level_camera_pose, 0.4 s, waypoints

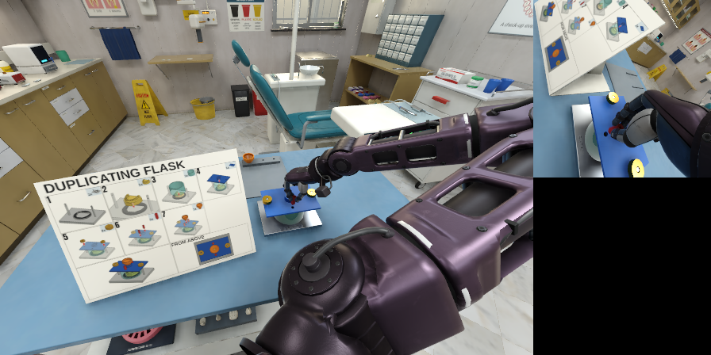R 78 401 370, 0 100 0, -80 0 61, 5, tips 13 30 104, 20 45 105, 5 49 105, -9 36 47, -18 35 43. Base. Head -57 41. Camera 530, 0 66 75, 100 0 0
R519600343500600500420500561005t500500500i500500500m500500500r500500500l500500500 B500500500 E500500

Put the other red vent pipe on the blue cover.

R520601343500600500420500561000t501509497i499496499m500495497
